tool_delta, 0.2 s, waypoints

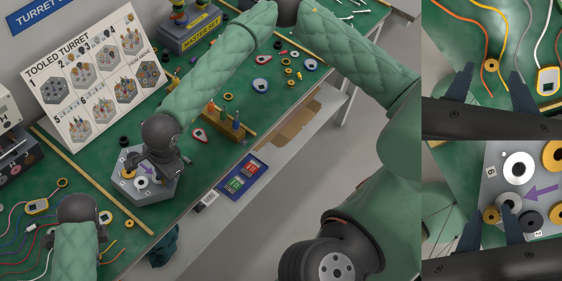R -102 1116 665, -1 100 0, -67 0 74, 28. L -267 1148 475, -1 100 0, -15 0 99, 49. Base. Camera 1198, 1 82 58, 100 -2 0

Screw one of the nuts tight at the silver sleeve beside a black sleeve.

R500500500500500500474 L500500500 B500500500
